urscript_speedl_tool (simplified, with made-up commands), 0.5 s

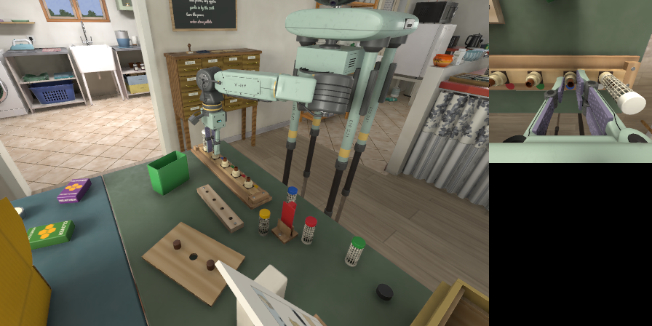R -105 405 747, -1 100 0, -57 0 82, 21. Camera 472, 1 53 85, 100 -1 0

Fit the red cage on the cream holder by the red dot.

speedl(in_tool([0.000, -0.025, -0.053, 0.01, 0.02, 0.02]), a=5)
rq_move(167)
